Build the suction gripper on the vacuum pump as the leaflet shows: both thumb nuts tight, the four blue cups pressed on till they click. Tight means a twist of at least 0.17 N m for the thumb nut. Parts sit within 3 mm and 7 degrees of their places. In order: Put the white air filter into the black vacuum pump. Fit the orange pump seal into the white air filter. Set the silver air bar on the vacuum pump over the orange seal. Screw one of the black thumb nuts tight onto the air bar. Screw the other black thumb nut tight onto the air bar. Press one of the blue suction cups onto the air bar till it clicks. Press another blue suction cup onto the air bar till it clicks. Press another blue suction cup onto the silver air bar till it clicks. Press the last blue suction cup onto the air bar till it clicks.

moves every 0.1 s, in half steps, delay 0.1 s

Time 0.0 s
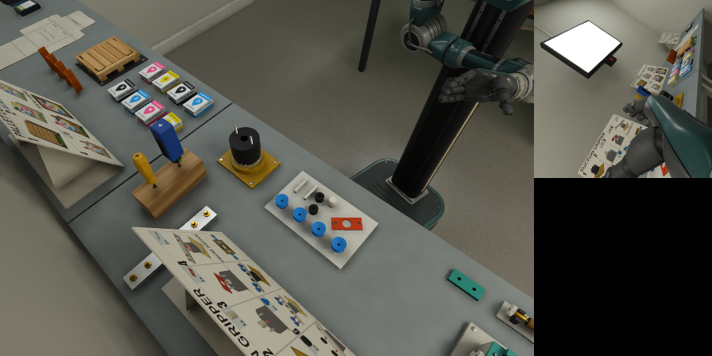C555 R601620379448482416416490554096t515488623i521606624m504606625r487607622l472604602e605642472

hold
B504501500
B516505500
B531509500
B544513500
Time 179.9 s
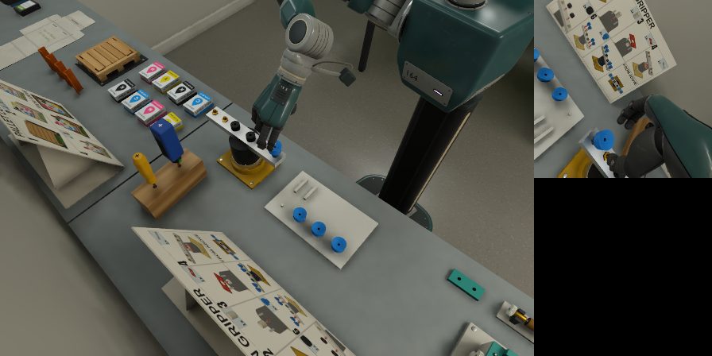C555 R495640376479597512452501412046t515516624i524577625m506577625r490540566l479539559e493572469

R514484498
R525480495498504500500
R533488494496508498500
R535498494491516495500e502488486
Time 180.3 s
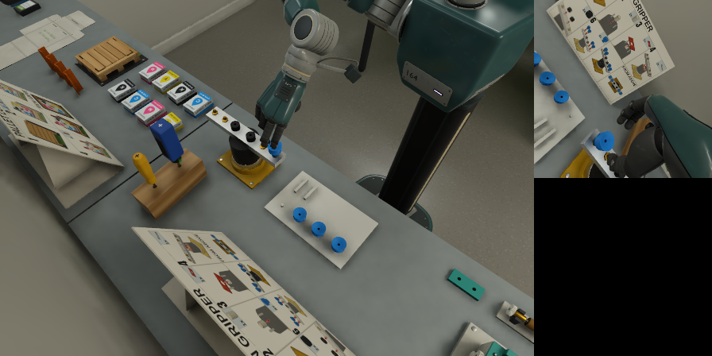C555 R498637375479597512451500413046t515516624i524577625m506577625r490540566l479539559e493570468

R531504496485526492500
R527504497483532492500
R527506497481532492500
R525506497481532492500
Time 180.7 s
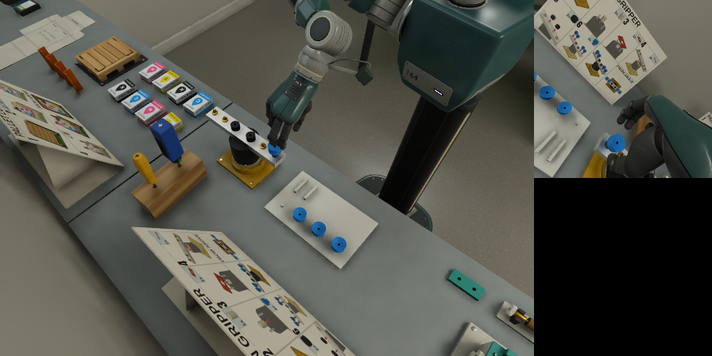C555 R503638374486599505436495423046t515516624i524577625m506577625r490540566l479539559e493569465

R527508497481534492500
R527508497483534492500
R527510497483532492500
R525510497481532490500
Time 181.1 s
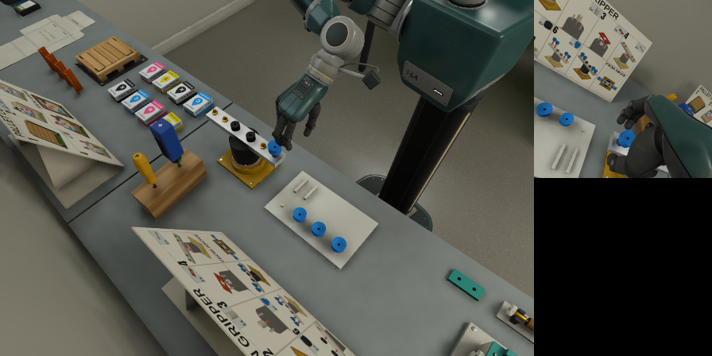C555 R508639373491599494420490441046t515516624i524577625m506577625r490540566l479539559e492570460

R524508499481534492500
R525510497481534492500
R523508497485528492500
hold
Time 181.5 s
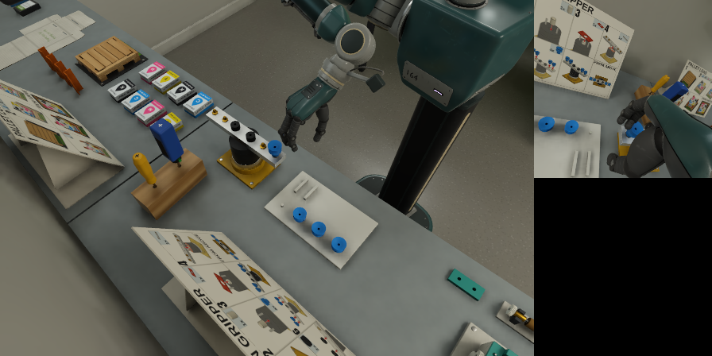C555 R513641372495598482408488462046t515516624i524577625m506577625r490540566l479539559e490571453

R506500499
hold
hold
R501508494498506500500e502500488
R500520486494514499500
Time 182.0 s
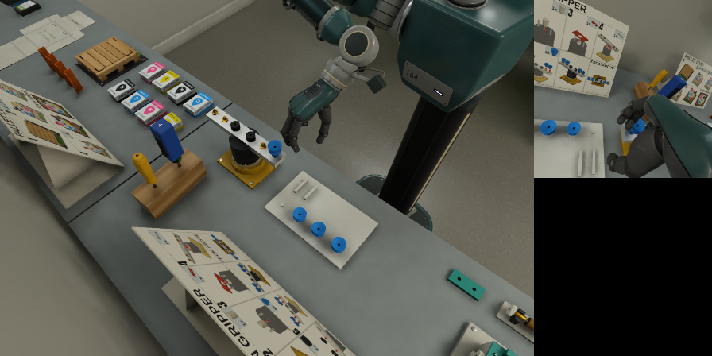C555 R514642372496598480407489466046t515516624i524577625m506577625r490540566l479539559e490572451

R499534478490522497500
R500546472487528494500
R498552467485532494500
R498552467484534496500
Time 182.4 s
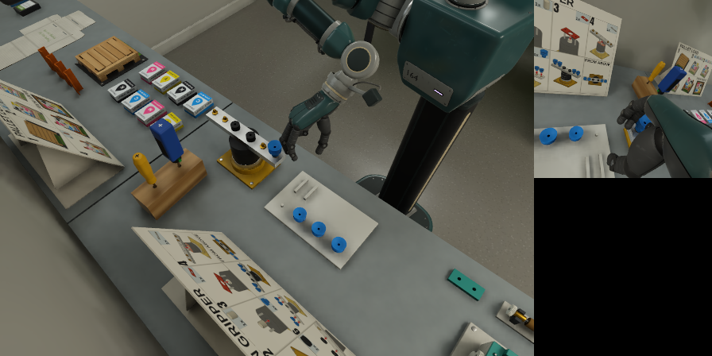C555 R513648368495597475403490479046t515516624i524577625m506577625r490540566l479539559e489575442

R498550467486534496500
R500550468486534496500
R498552467485534494500
R498552467485534494500
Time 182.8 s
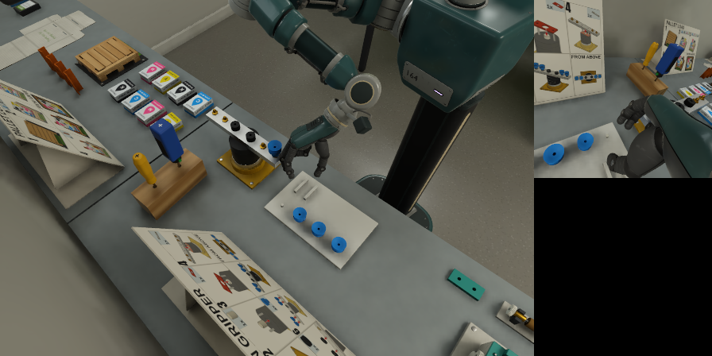C555 R512658361491594467400492504046t515516624i524577625m506577625r490540566l479539559e487585429

R498552467484534496500
R500550468484532496500
R501540474488526496500
R500526482492518497500
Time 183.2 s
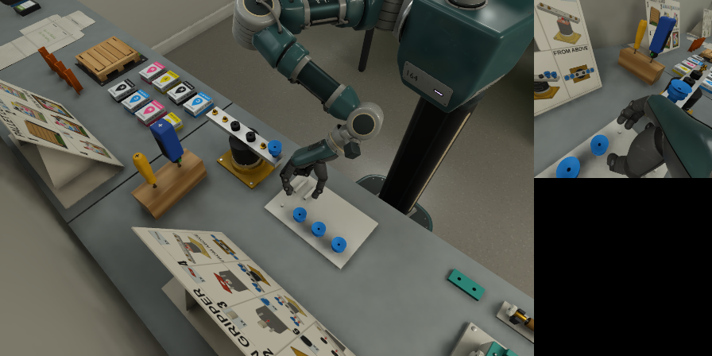C555 R511669354486590459404498527046t515516624i524577625m506577625r490540566l479539559e488596419

R501512490
R502506496498502500500
hold
hold
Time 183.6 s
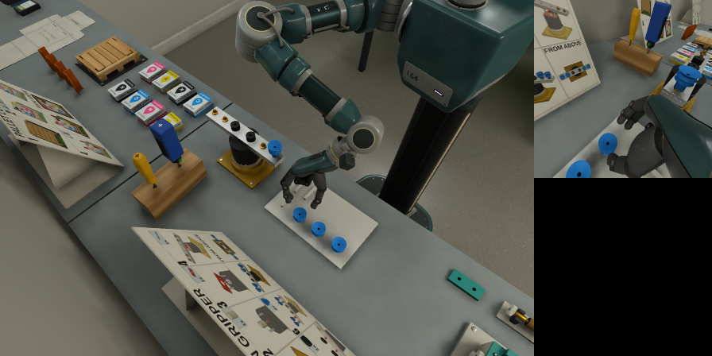C555 R510672352484589457406500535046t515516624i524577625m506577625r490540566l479539559e489600416

R502498500
R502502498
R501512492
R500524486
R500534482
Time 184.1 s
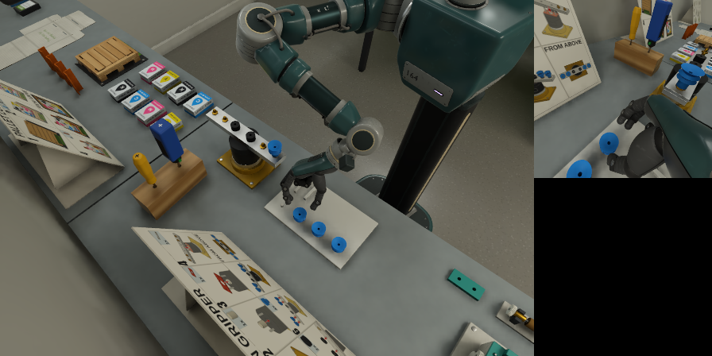C555 R510674351484589457406500535046t515516624i524577625m506577625r490540566l479539559e489601415

R500534484
R500530486
R501520490
hold
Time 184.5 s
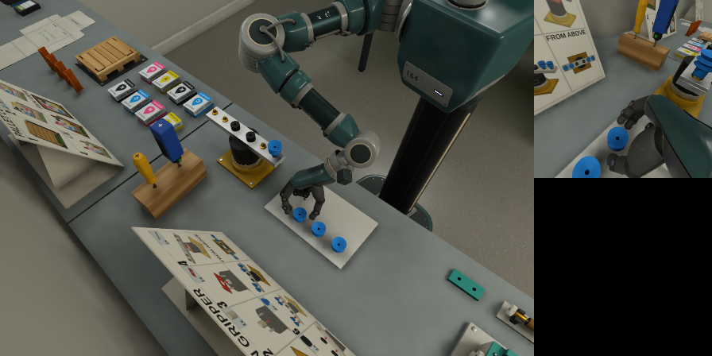C555 R510680348484589457406500535046t515516624i524577625m506577625r490540566l479539559e490605413

hold
R502498500
hold
Rt500503500i500497500m500497500
Rt500505500i500495500m500495500
hold
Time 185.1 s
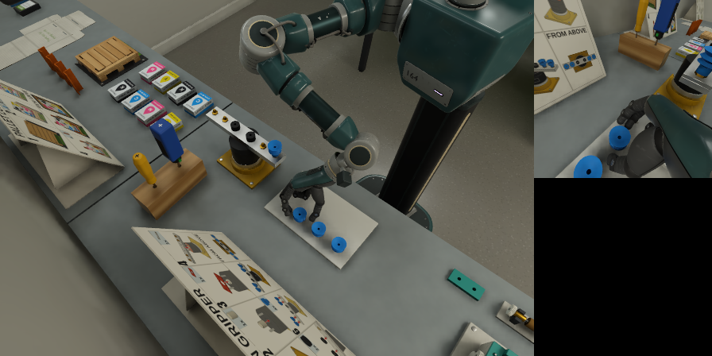C555 R510681348484589457406500535045t515517624i524577625m506577625r490540566l479539559e490606412

Rt500504500i500495500m500495500
Rt500504500i500495500m500495500
Ri500495500m500495500
Rt500504500i500495500m500495500
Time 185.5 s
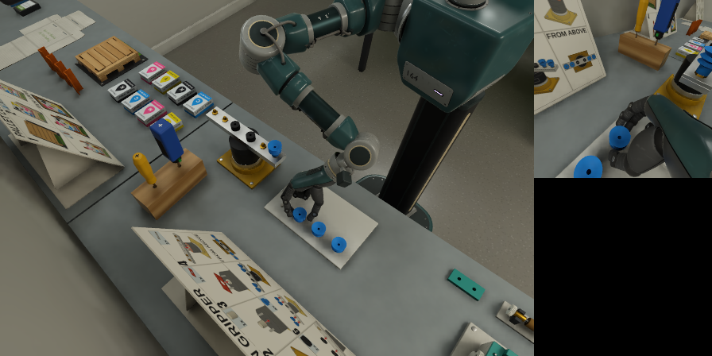C555 R510681348484589457406500535033t515522624i524570625m506570625r490540566l479539559e490606412

Rt500504500i500495500m500495500
Rt500504499i499498499m500498499
Rt501516496i498493498m500493497r500500498l500500498
Rt502527491i498488496m500488495r500500497l501500497
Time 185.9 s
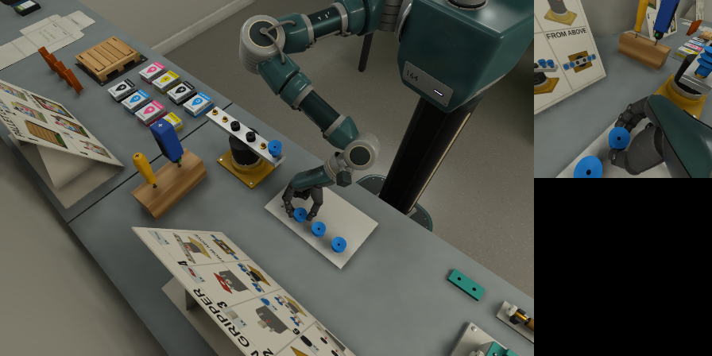C555 R509681348484589457406500535028t515524625i524566626m506566626r490540566l479539559e490606412

Rt503530489i498486495m500487494
Rt503529489i498484495m499485494r500500497l501501497
Rt502528490r500500497
Rl500500498
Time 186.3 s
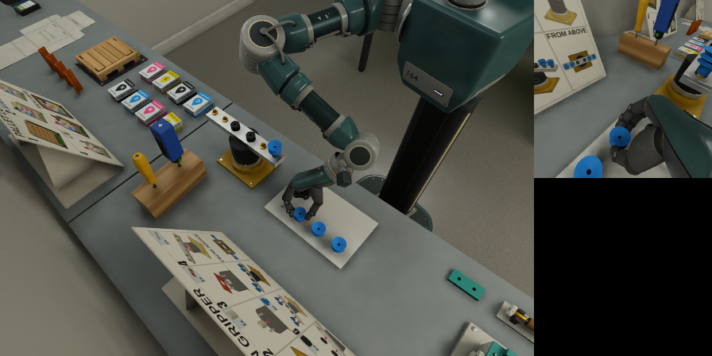C555 R510681348484589457406500535022t516528623i523565625m506565624r490540562l479539556e490606412

R502498500r500500497l500500498
R502494500
R502482500500498500500r500501497l500501498
R502466498500496500500
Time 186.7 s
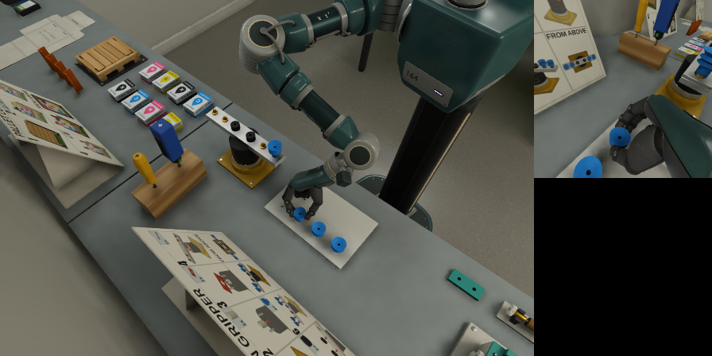C555 R509681348484589457406500535021t516528624i523564625m506564624r490540559l479540553e490606412

R502440498500492500500
R502416500500486500500r499501499l500501499
R499398504500480500500
R495392511500478500500e490420561
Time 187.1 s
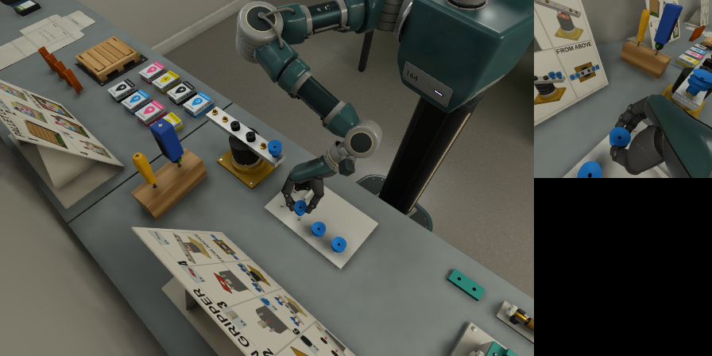C555 R509670347486589456405500530021t516528624i523564625m506564624r490541557l479541552e489598416

R487394525500478500500t501527490r500501499
R479400540500478500500
R466416558500476500500
R456430573500476502500
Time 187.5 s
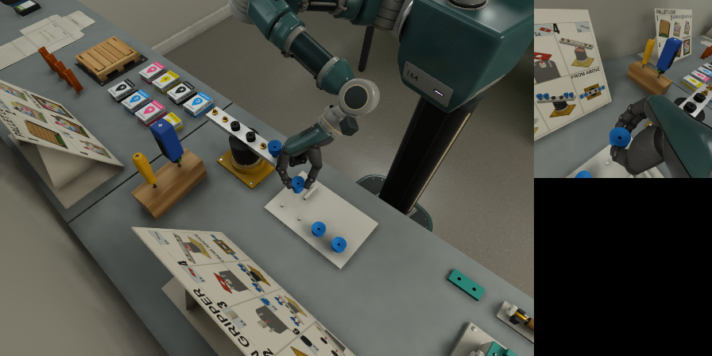C555 R507649352493589455401500515021t516528624i523564625m506564624r490542556l478541551e487583431

R451450586500478500500
R448464590500478500500
R446478594500478500500e533532680
R446490594500478502500e548544674
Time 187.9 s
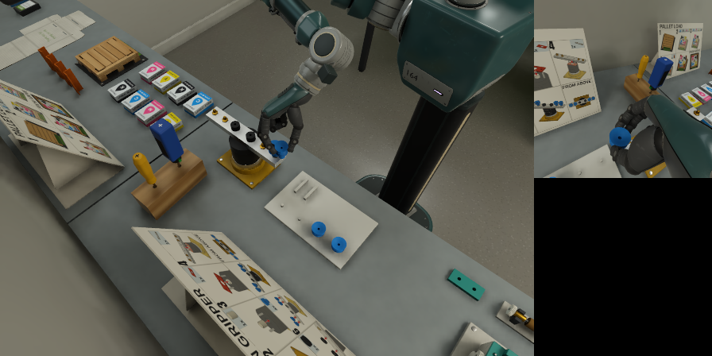C555 R498638369501589454400500499021t515528624i523564625m506564624r490542556l478541551e488582464

R451510584500480500500
R459530571500482500500
R474540543500486500500
R490534519500490502500
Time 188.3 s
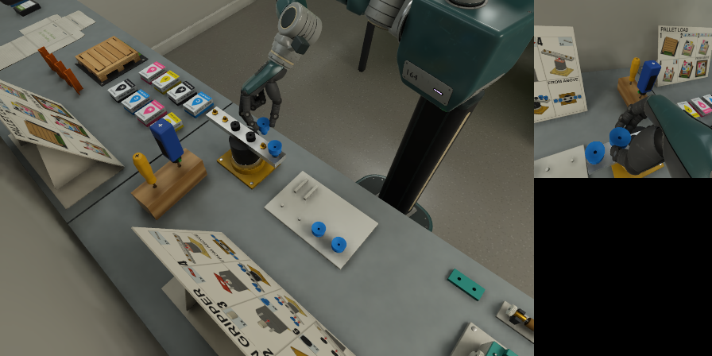C555 R488639386507589455401500485021t515528624i523564625m506564624r490542556l478541551e498592494

R500520502
hold
hold
hold
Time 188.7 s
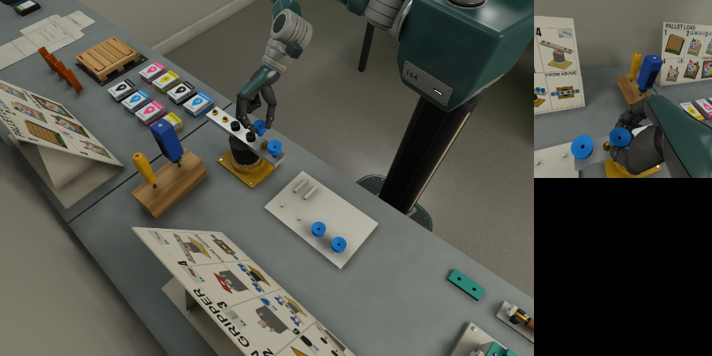C555 R486644389509589455402500480021t515528624i523564625m506564624r490542556l478541551e500595498

R504500499
R505502493
R505504489
R504504488502500500500
R505502489
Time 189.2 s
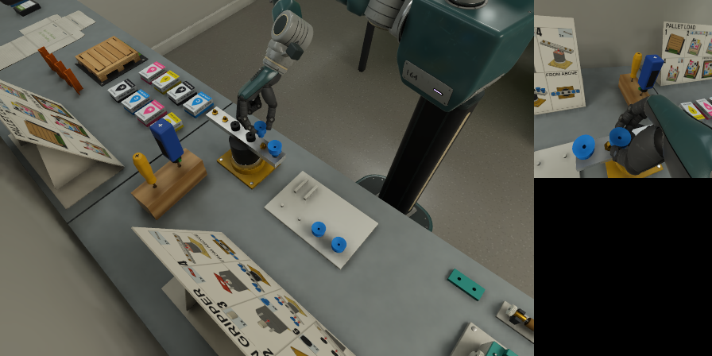C555 R486645388509589455402500480021t515528624i523564625m506564624r490542556l478541551e500595497

R505502489502500500500t500527490r500501499
R506502487
R506504487502500500500
R505506489
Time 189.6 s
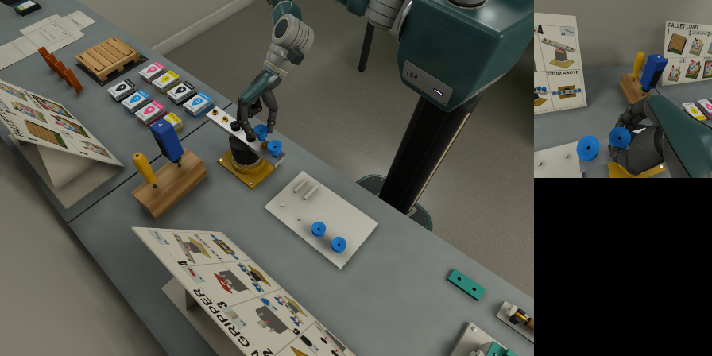C555 R487645385509589456402500481023t515527624i523565625m505565625r490543556l478541551e498594494

R505508493
R504510497
R504510499
R502512500
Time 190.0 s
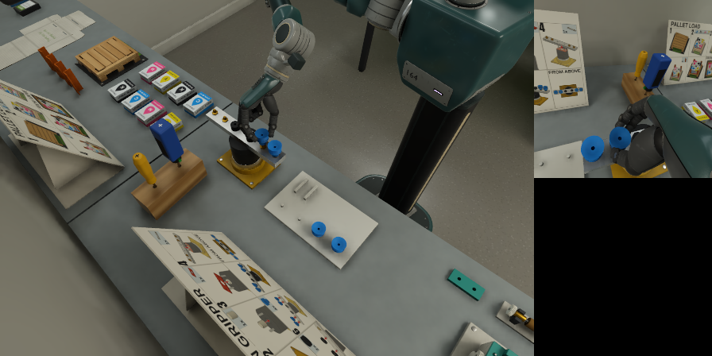C555 R487647384509590457402500480024t514526624i524565625m505565625r490543556l478541551e496594491

R502512500
R502512500t503530489i498486495m500486494
R504510499
R504512499
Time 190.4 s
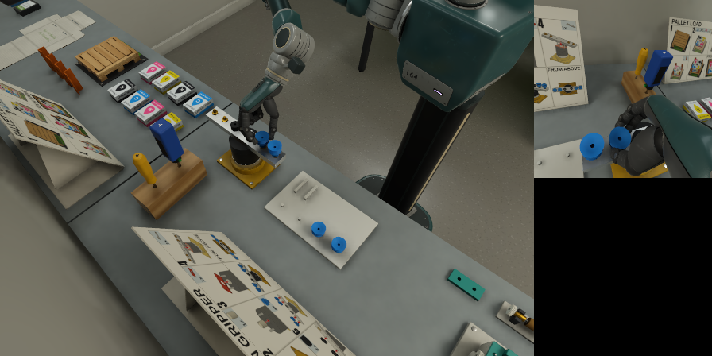C555 R487649384509590456402500480024t514526624i524565625m505565625r490543556l478541551e496595491

R502516498
R502520500
R502524500502500498500
R502528498
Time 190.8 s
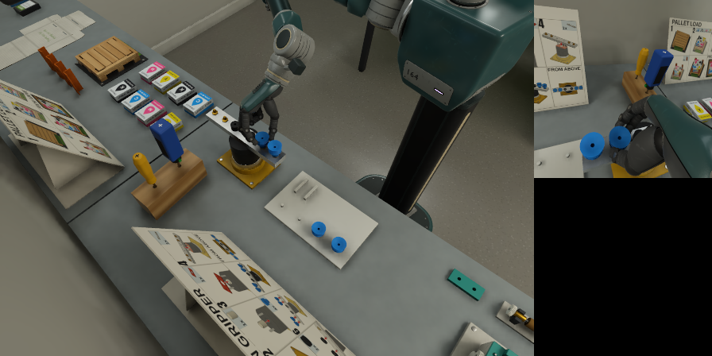C555 R487650384508589456402499480024t515526624i524565625m505565624r490543556l478541551e496595491

R500500498500500500500t502530489
R502500498
R502502498502500500500
hold
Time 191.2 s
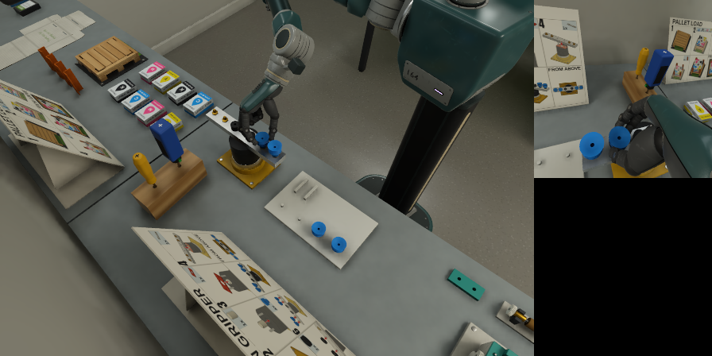C555 R487650384509589456402499480024t516526624i524565625m505565624r490543556l478541551e496596492

R502502498
hold
Rt502523493i498489497m500490496
R504500499500502498500t500508498i499496499m500496499
Rt500499500i500501500m500501500
R504498499t500499500i500501500m500501500
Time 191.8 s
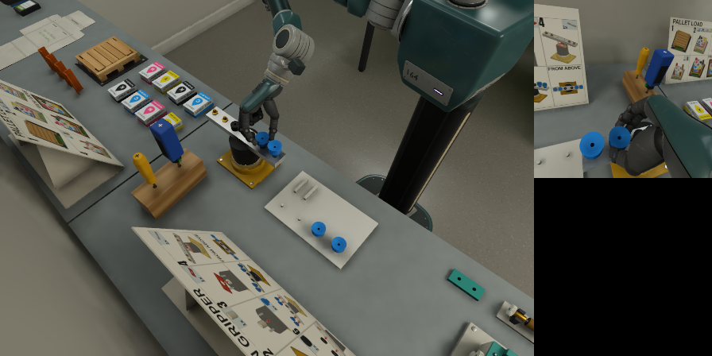C555 R487650384509590457402500480025t516525624i524566625m505565624r490543556l478541551e496595491

R504496499t500499500i500502500m500502500
R504494499t500498500i500502500m500502500
R504490499t500495500i500505500m500505500r500499501l500499501
R502480500t500492500i500508500m501509500r500499502l500499504
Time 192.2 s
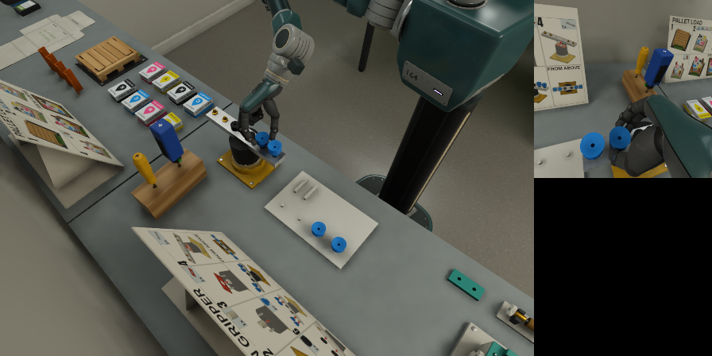C555 R487650384509590457402501480030t515523624i524569625m505568625r490543556l478541551e496595491

R504468497t500494500r500498506l500499503
R519458476500496502500t500497500r500499504l501499506
R537458450500492500500i500502500
R554480424500488500500r500498503l501499504e466466419
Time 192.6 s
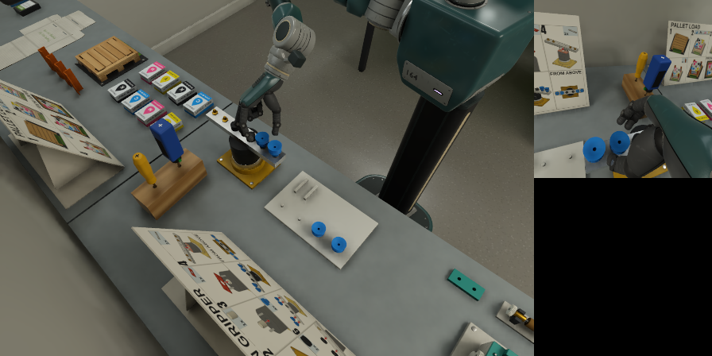C555 R488644383509590456402500480045t515516624i524576625m506577625r490541561l478540555e495593490

R564504411500488500500r500498503l500500502e463468394
R570524408500488500500r500499503
R568530410498488500500
R566536412498488500500r500501501
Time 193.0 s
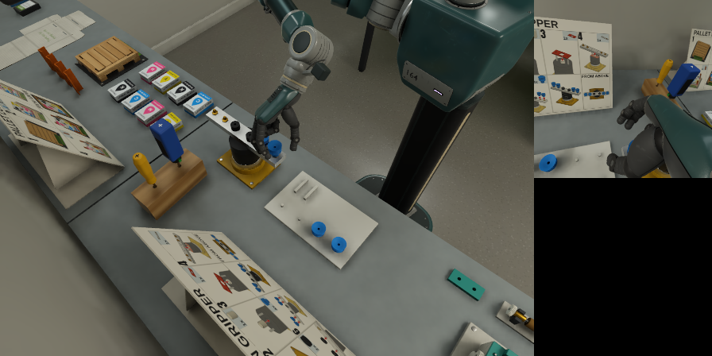C555 R500643366513590458404501472046t515516624i524577625m506577625r490539564l478539559e488587470

R565544416498488500500r500501501
R558560423498488500500r500501501e491530394
R551576434498488500500r500500501e496544409
R536588452498488500500e496556437
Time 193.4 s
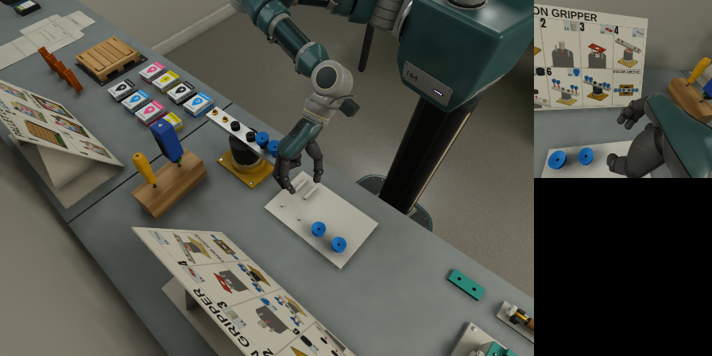C555 R512652349517589458407500464046t515516624i524577625m506577625r490540565l478539559e484590446

R524592469498490498500e497562461
R512576487498492500500
R506550497498494500500
R502522500
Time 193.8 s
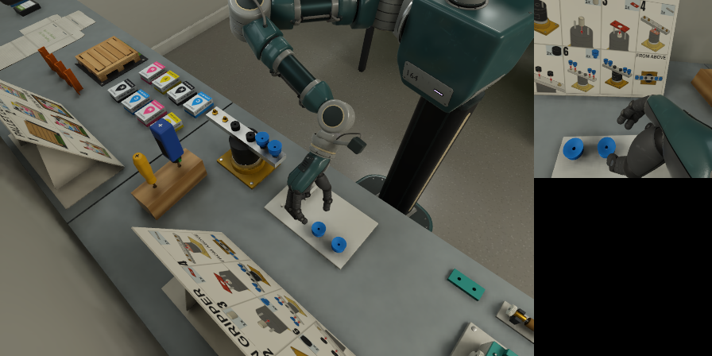C555 R517670341521589459410501457046t515516624i524577625m506577625r490540566l478539559e484601436

hold
hold
R502500500
hold
R504504499
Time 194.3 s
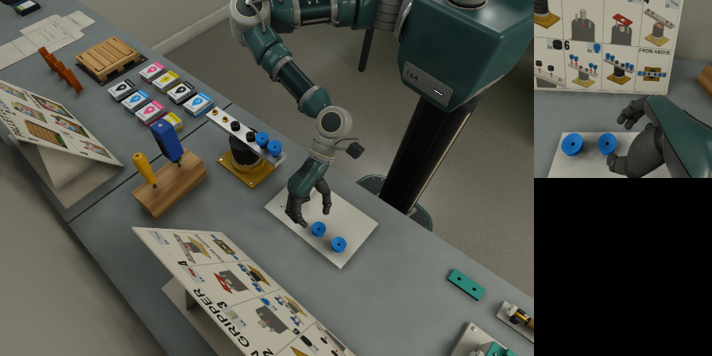C555 R517672341521588458410501456046t515516624i524577625m506577625r490540566l478539559e484604436

R507512495
R511524489
R514534484500498502500
R516536482
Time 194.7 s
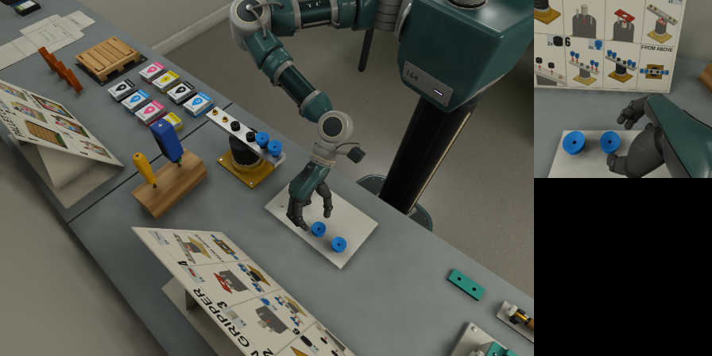C555 R518676340521588458410501456046t515516624i524577625m506577625r490540566l478539559e484606434

R514530486
R509520491
hold
hold
